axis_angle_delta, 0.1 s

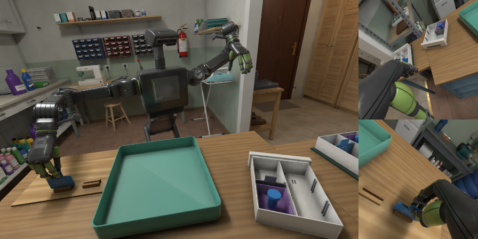R 466 -524 85, 0 0 -100, 97 -23 0, 0, tips 15 40 124, 24 54 125, 6 54 125, -10 41 62, -21 39 56. L 304 334 313, 0 0 -100, -100 0 0, 96, tips 15 12 123, 21 -106 124, 4 -106 125, -13 -107 122, -28 -104 102. Base. Camera 1048 -242 465, -87 28 -42, 34 94 -8

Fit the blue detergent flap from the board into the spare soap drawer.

right position: 1.2 0.7 2.9; rotation: 0.01 -0.01 -1.00 3.5; thumb: 0.2 1.6 -0.6; index: -0.2 -0.9 -0.3; middle: 0.0 -0.9 -0.4; ring: 0.0 0.0 -0.2; little: 0.1 0.1 -0.2
left position: -0.1 0.0 0.0
base: 0.0 0.0 0.0
